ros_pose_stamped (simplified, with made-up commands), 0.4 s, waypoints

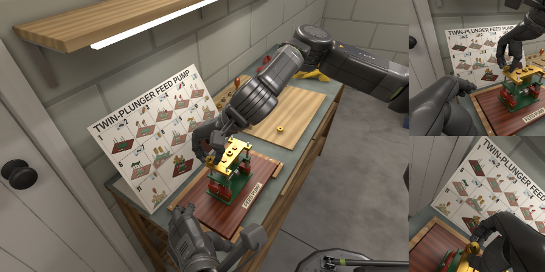R 565 -37 164, -1 1 -100, 95 -30 -1, 17, tips 14 29 124, 24 62 125, 6 61 125, -10 41 57, -22 41 52. L 519 139 152, -13 -60 -79, -89 43 -18, 96, tips 15 12 123, 21 -106 124, 4 -106 125, -13 -107 122, -28 -104 102. Base. Camera 426 363 610, 26 -71 -65, -96 -28 -8
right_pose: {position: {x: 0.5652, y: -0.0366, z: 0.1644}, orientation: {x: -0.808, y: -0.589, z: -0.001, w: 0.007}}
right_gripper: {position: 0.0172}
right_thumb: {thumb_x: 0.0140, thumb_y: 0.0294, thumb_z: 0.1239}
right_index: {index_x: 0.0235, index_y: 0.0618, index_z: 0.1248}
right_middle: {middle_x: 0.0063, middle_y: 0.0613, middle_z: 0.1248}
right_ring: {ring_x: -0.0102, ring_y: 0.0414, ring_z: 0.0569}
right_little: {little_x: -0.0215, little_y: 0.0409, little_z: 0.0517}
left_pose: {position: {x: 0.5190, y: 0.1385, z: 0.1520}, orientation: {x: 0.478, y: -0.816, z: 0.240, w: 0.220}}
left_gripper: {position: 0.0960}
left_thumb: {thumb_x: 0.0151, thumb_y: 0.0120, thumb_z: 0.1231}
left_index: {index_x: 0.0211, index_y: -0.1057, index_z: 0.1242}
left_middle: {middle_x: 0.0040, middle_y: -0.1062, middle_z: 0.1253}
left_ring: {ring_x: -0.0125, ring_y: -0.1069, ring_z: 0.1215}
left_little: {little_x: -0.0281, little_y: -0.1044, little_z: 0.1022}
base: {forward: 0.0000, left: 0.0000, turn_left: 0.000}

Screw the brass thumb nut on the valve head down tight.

right_pose: {position: {x: 0.5663, y: -0.0353, z: 0.1645}, orientation: {x: -0.990, y: -0.141, z: 0.000, w: 0.000}}
right_gripper: {position: 0.0020}
right_thumb: {thumb_x: 0.0169, thumb_y: 0.0379, thumb_z: 0.1221}
right_index: {index_x: 0.0227, index_y: 0.0581, index_z: 0.1241}
right_middle: {middle_x: 0.0062, middle_y: 0.0575, middle_z: 0.1239}
right_ring: {ring_x: -0.0105, ring_y: 0.0414, ring_z: 0.0566}
right_little: {little_x: -0.0213, little_y: 0.0413, little_z: 0.0512}
left_pose: {position: {x: 0.5189, y: 0.1395, z: 0.1520}, orientation: {x: 0.479, y: -0.816, z: 0.239, w: 0.220}}
base: {forward: -0.0001, left: -0.0001, turn_left: 0.000}
